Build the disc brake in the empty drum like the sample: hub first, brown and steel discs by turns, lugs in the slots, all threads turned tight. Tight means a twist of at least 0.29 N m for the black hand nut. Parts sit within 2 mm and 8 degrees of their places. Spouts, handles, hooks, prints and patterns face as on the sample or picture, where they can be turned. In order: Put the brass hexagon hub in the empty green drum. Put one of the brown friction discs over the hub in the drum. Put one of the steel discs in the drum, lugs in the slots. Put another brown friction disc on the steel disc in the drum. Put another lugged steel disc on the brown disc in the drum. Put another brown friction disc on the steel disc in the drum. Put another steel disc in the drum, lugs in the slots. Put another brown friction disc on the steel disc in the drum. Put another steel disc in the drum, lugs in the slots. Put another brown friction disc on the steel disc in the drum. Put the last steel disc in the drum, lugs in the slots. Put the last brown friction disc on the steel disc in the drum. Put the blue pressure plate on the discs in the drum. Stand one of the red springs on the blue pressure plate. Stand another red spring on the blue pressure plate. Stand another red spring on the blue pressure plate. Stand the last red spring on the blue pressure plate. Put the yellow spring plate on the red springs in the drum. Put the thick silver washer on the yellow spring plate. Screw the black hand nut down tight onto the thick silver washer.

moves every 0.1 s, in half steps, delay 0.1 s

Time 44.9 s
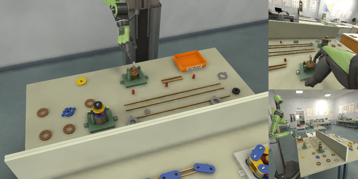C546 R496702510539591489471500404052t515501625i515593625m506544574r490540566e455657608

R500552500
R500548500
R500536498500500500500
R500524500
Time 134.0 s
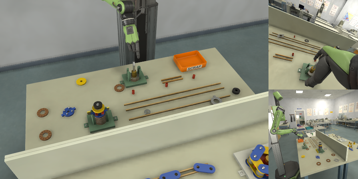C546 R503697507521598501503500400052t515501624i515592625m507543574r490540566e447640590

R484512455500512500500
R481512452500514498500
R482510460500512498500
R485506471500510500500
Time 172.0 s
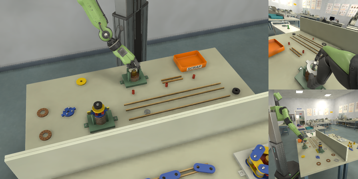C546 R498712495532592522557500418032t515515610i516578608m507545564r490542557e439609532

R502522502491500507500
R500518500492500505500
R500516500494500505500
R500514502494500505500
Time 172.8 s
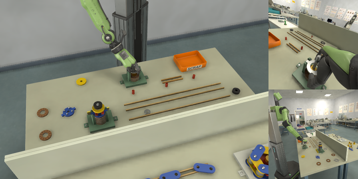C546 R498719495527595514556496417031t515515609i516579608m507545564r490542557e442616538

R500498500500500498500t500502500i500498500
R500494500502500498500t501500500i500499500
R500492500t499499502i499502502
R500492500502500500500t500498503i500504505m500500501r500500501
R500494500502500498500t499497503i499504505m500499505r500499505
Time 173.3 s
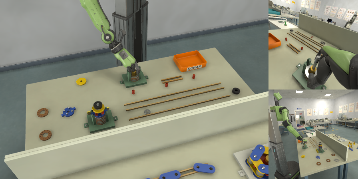C546 R498719495528595515556496417032t515515611i515580610m507545564r490542557e441615538

R500492500502498498500t500497502i500502503m500500506r500499505
R500480500502492500500m500500506r500499506
R500466500502484500500m500500505r500499505
R500454500502474500500m500499504
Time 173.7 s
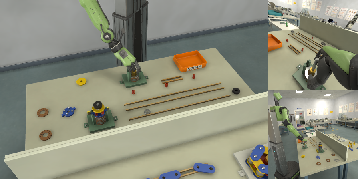C546 R498715495528594517559497419037t515512613i515583614m507544571r490541563e440613536

R500448500500468498500
R500446498500462498500
R502450496500462500500
R514458481498470502500
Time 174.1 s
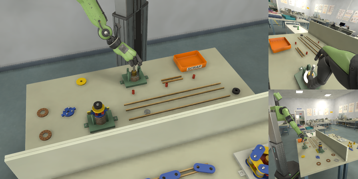C546 R498705495524594524576497435037t515511613i515583614m507543574r490540566e439602525

R524466457494482503500
R536480432490504505500
R544492415487524507500
R545496409484534506500
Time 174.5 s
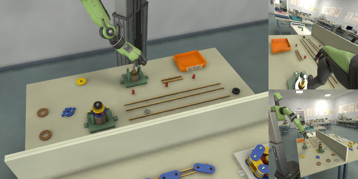C546 R503700485520596521580497441037t515511613i515583614m507543574r490540566e442595514

R543492409484536504500
R539486410486538503500
R538480414486538501500
R536476416486538499500
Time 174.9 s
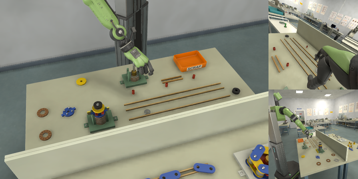C546 R511697466520598506563492423037t515511613i515583614m507543574r490540566e446599512

R534474420488538499500
R531470423488538497500
R527466427488538497500
R523462429489538495500
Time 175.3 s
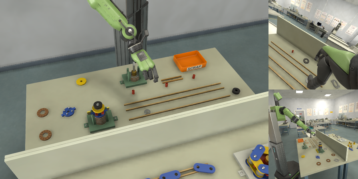C546 R518691449521597493540484410037t515511613i515583614m507543574r490540566e450604510

R522458434489538495500
R520456436491538493500
R518454440491538493500
R515452444491538491500
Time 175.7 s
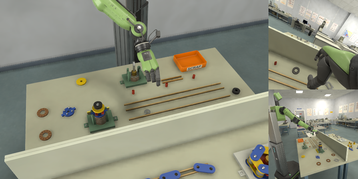C546 R521683435522596480514477404037t515511613i515583614m507543574r490540566e455607508

R513450446491538491500
R511448451491538491500
R508448455493538491500
R506446459493538489500
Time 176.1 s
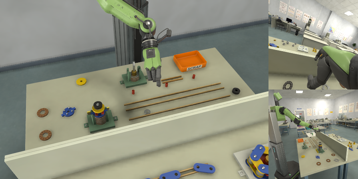C546 R524673424521593469486472405037t515511613i515583614m507543574r490540566e460610505

R504446463493536489500
R501444468495536488500
R499444474495538488500
R498444478495538486500
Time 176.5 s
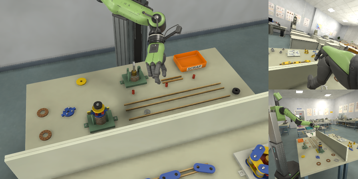C546 R524662417519590460459470414037t515511613i515583614m507543574r490540566e466613503

R498444480495536486500
R496446484495536486500
R495446488497536486500
R493446493497536486500
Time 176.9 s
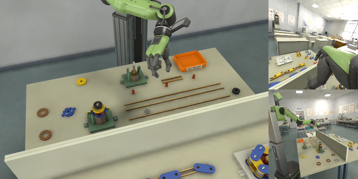C546 R524651413517586453436473428037t515511613i515583614m507543574r490540566e472613500

R494446497497536486500
R494450499497534486500
R494456503497530486500
R494466503499524490500
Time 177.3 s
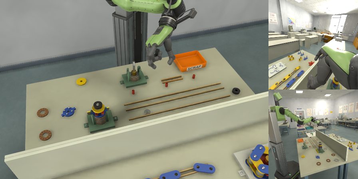C546 R522640412513584447418479447037t515511613i515583614m507543574r490540566e478613496

R496476504499516494500
R498488502500508496500
hold
R498498500500500500500
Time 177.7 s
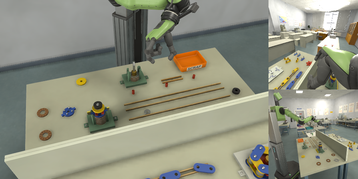C546 R522636412511583445412483456037t515511613i515583614m507543574r490540566e481613495

hold
hold
B500500493
B500500480
R498500500500500500500 B500500464
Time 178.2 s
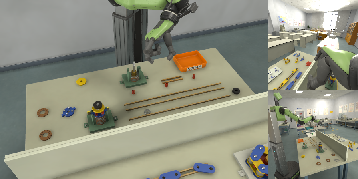C546 R520636412510583445412483457037t515511613i515583614m507543574r490540566e480613495

B500500450
B500500439
B500500430
R498500502 B500500425
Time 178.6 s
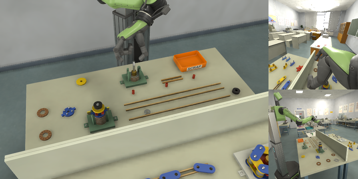C546 R491636414502583444406482470037t515511613i515583614m507543574r490540566e466613500

B500500422
B500500421
R500498500500500500500 B500500424
B500500430
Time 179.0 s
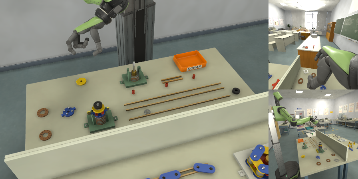C546 R449636424490583445402482492037t515511613i515583614m507543574r490540566e444613514

B500500439
B500500450
B500500462
R504500500 B500500477
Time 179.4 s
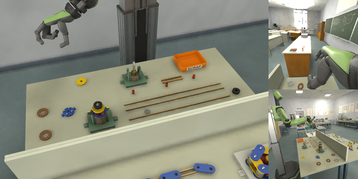C546 R420636438481583448402483508037t515511613i515583614m507543574r490540566e429613529

hold
R504498500500500500500
R504498500
hold
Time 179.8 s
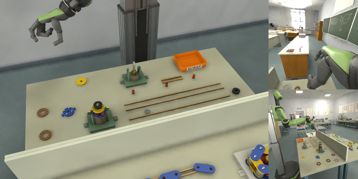C546 R416636441480583448402483511037t515511613i515583614m507543574r490540566e426613532

hold
hold
hold
R502504500
R502512500e500512500
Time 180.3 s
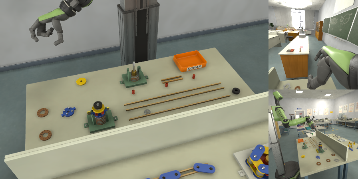C546 R416636441480583448402483511037t515511613i515583614m507543574r490540566e426613532

R500520500e500522500
R500528500e500530500
R500532500e500534500
R500542500e500542500
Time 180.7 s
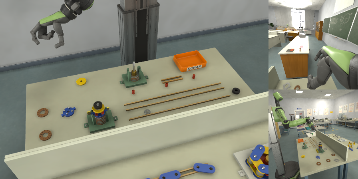C546 R416640441480583448402483510037t515511613i515583614m507543574r490540566e426617532

R502548500e500546500
R502554500e500550502
R502558500e500550502
R500554500e500550502
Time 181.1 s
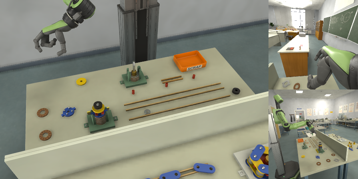C546 R416650441480583448402483510037t515511613i515583614m507543574r490540566e426626532

R500550500e500548500
R500550500e500548500
R502548500e500548500
R502546500e500548500
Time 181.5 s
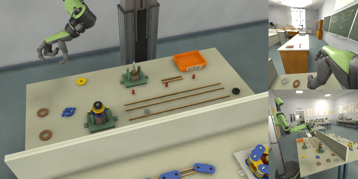C546 R416661441480583448402483510037t515511613i515583614m507543574r490540566e426636532

R502546500e500546500
R500548500e500546500
R500548500e500548500
R500548500e500548500
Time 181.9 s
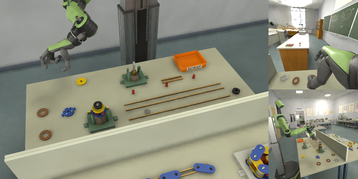C546 R416671441480583448402483510037t515511613i515583614m507543574r490540566e426646532

R502548500e500548500
R502550500e500548500
R502550500e500548500
R500550500e500548500
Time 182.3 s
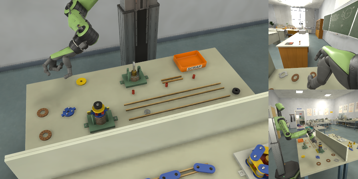C546 R416681441480583448402483510037t515511613i515583614m507543574r490540566e426656533

R500546500e500546500
R502546500e500546500
R502548498e502548500
R502550498e502548500
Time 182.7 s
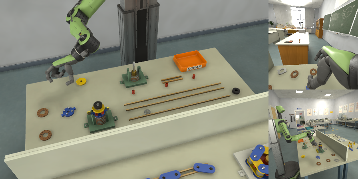C546 R416691441480583448402483510037t515511613i515583614m507543574r490540566e426666532

R500548500e500548500
R500548500e500546500
R500548500e500548500
R502548500e500548500
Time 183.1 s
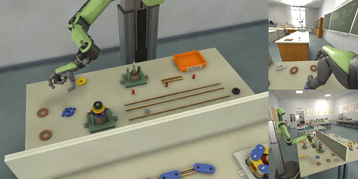C546 R416701441480583448402483510037t515511613i515583614m507543574r490540566e426676532

R502546500e500546500
R502546500e500546500
R500548500e500548500
R500550500e500548500
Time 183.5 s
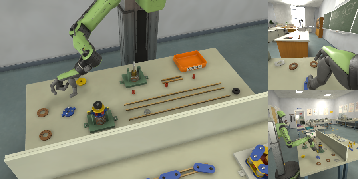C546 R416710441480583448402483510037t515511613i515583614m507543574r490540566e426686532

R500546500e500546500
R502540500e500546498
R502532500e500540496
R502524500e500530498
